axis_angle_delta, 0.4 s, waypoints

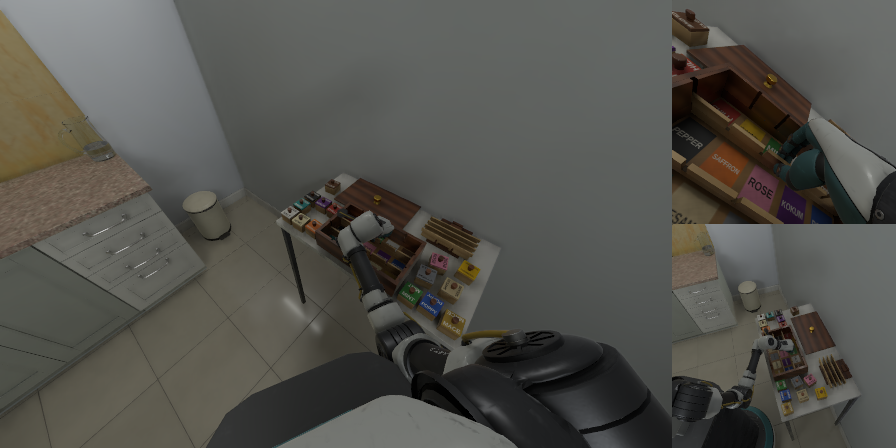R 513 -350 46, 7 -6 -100, 56 -83 9, 0, tips 16 38 124, 21 53 125, 6 52 124, -10 40 60, -20 35 59. Base. Camera 66 -31 699, 63 -23 -74, -35 -94 0

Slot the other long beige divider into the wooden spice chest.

position: 0.0 0.1 -0.7; thumb: 0.4 3.4 -1.7; index: -0.1 -1.7 -0.9; middle: -0.2 -1.5 -0.9; ring: 0.0 0.0 -0.1; little: 0.1 0.0 0.0
base: 0.0 0.0 0.0
